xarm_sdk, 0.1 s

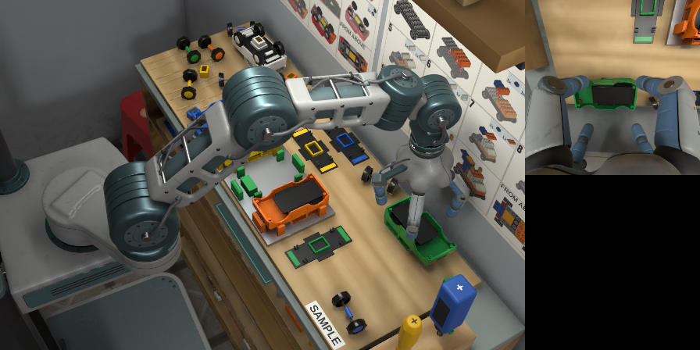R 631 -249 121, 6 -5 -100, 65 76 0, 110, tips 0 -65 158, 64 0 157, 0 64 158, -64 0 158. Base. Camera 51 -813 1135, 26 57 -78, 91 -42 0
arm.set_servo_cartesian([631.1, -249.2, 120.6, 179.9, 4.2, 139.8])
arm.set_gripper_position(581)
arm.move_thumb(0.0, -64.5, 157.6)
arm.move_index(63.9, 0.0, 157.5)
arm.move_middle(0.0, 64.1, 157.5)
arm.move_ring(-64.0, 0.0, 157.6)
base.move(0.0, 0.0, 0.0)

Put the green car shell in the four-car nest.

arm.set_servo_cartesian([633.9, -241.3, 111.7, 177.7, 2.8, 139.9])
arm.set_gripper_position(584)
arm.move_thumb(0.0, -64.8, 157.6)
arm.move_index(64.4, 0.0, 157.4)
arm.move_middle(0.0, 64.7, 157.6)
arm.move_ring(-64.2, 0.0, 157.5)
base.move(0.1, 0.0, 0.0)
